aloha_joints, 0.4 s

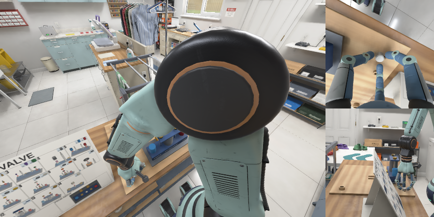R joints -36 10 134 -11 30 -39, 254 196 35, 0 -1 -100, 10 99 -1, 31, tips 0 -24 147, 20 12 147, -21 12 146. Torso joints 243. Base. Camera 43 165 634, 60 -39 -69, -55 -84 0
[-0.623, 0.174, 2.335, -0.198, 0.515, -0.680, 0.22, 0.000, -0.024, 0.147, 0.020, 0.012, 0.147, -0.021, 0.012, 0.146, 0.243, 0.000, 0.000, 0.000]

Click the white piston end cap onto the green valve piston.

[-0.622, 0.186, 2.338, -0.204, 0.499, -0.675, 0.18, 0.000, -0.019, 0.147, 0.016, 0.009, 0.147, -0.018, 0.010, 0.146, 0.243, 0.000, 0.000, 0.000]
